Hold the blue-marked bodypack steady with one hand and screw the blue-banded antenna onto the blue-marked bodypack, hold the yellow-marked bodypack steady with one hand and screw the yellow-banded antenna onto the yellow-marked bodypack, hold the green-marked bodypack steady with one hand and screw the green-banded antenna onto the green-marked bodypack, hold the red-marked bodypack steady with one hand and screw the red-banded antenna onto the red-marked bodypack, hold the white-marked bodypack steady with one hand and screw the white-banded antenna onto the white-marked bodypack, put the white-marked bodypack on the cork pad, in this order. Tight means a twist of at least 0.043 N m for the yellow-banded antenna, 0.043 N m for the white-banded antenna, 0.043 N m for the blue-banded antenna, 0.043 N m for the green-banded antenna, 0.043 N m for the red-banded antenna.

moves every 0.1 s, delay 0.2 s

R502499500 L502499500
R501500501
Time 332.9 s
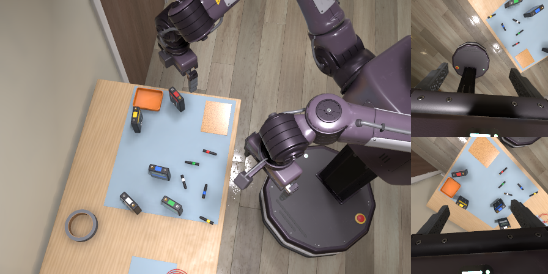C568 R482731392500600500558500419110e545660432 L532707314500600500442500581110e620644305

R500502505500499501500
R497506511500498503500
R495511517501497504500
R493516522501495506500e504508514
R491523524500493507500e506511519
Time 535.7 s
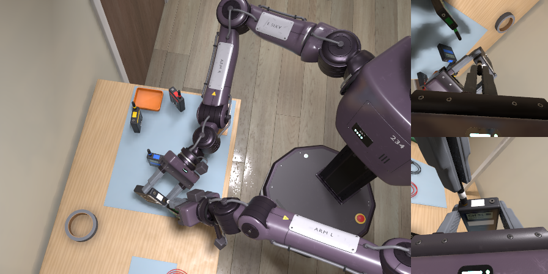C568 R463767314433523430439428534064e521722435 L477760310434569529426446461008e592691264

L502499499464537515500
L502499499466535514500e496484521
L502499499479522509500
L502498500496505502500
L502499500515484493500
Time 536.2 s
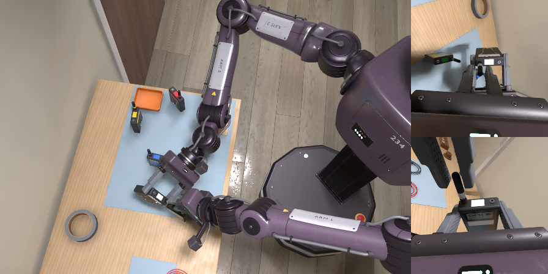C568 R463767315433523430439428534064e521722435 L477760310434570528449431551020e591680273

L502499500531467487500
L502500499537461485500
L502499499538460484500
L502499500538460484500
L502499501538460484500
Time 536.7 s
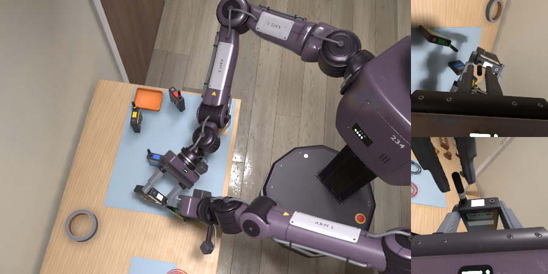C568 R463767314433523430439428534064e521722435 L477760310434569529426434490020e592684268

L501499500538460484500
L501499499537461484500
L502499500537461484500
L502499500538460484500
L502499500538460484500
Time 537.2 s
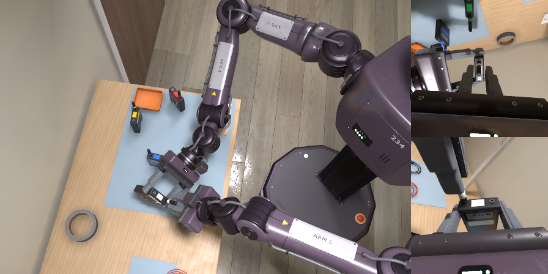C568 R463767315433523430439428534064e521722435 L477760310434570528455494411020e592697261

L502499500538461484500e496522501
L502499500537461484500
L502499500537460484500
L502499501538460484500
L501499500538460484500
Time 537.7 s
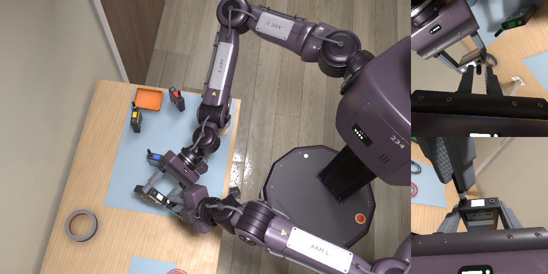C568 R463767315433523430439428534064e521722435 L477760310434570528534561428020e592710259

L501499500537460484500
L502499501537461484500
L502499500538461484500
L502499500538460484500
L502499500537460484500
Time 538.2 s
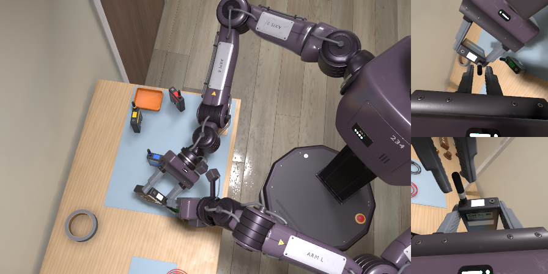C568 R463767315433523430439428534064e521722435 L477760310434570528575561524020e591723261

L502499500537461484493
L502499500538461484500
L501499500535463485500e498514512
L502499500522477491500
L502499500
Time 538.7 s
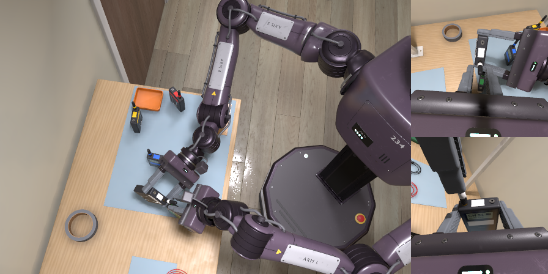C568 R463767315433523430439428534064e521722435 L477760310434570529536495593020e590735267

L502499500501499500495
hold
L501499499500500500497
hold
hold
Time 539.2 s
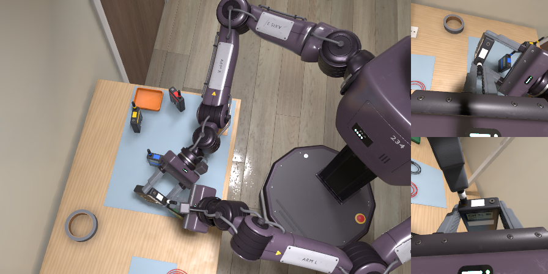C568 R462767314433523430439428534064e521722435 L477760310434569529522482596009e590738268

L502499500
hold
L502499500497503502500
L502499500484516507500
L502499500471530512500
L502499499465537515500
L502499499464538516500
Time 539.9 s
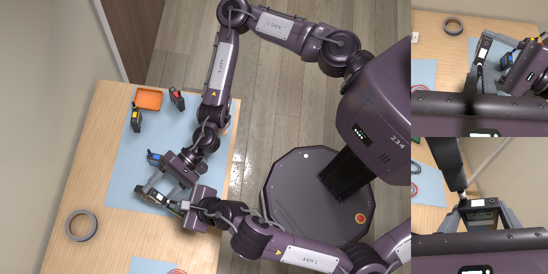C568 R462767315433523430439428534064e521722435 L477760310434570528533493594008e590736267

L502498499464538516500
L502498500464538516500
L502499500464537516500
L502499500464537516500
L502499500464538515500e499474497
